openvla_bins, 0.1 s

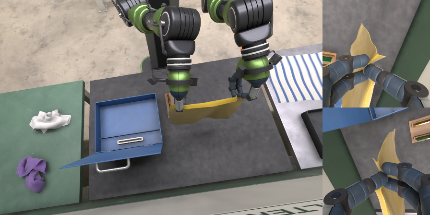R 58 -3 534, 10 57 81, 9 -82 57, 0, tips 0 6 140, 12 15 144, -12 16 145. L 248 -33 531, 11 58 81, 32 75 -58, 0, tips 0 -6 139, 12 -17 144, -12 -16 144. Base. Camera 835, -7 -35 -93

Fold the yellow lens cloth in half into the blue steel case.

128 128 128 128 128 128 0 128 128 128 128 128 128 128 128 128 128 128 128 128 128 128 0 128 128 128 128 128 128 128 128 128 128 104 128
